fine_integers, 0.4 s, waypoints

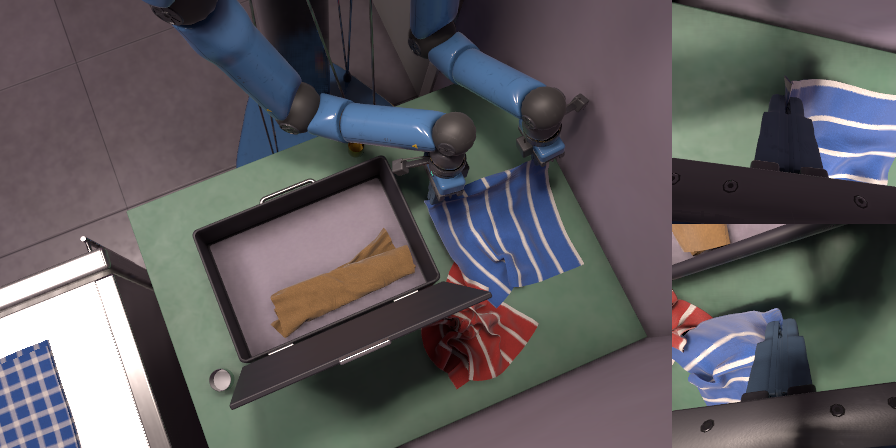R 431 111 97, 22 -8 -97, -97 7 -23, 1. L 432 346 97, 16 23 -96, 99 1 17, 3. Base. Camera 674 -210 1339, -21 8 -97, 37 93 0
43060,11091,9671,-20458,22189,-3193,135,43174,34606,9716,-21344,-22089,-4310,259,0,0,0

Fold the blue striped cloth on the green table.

43101,10969,13731,-20468,22229,-3266,0,43246,34708,13746,-21326,-22076,-4330,0,-6,-1,1
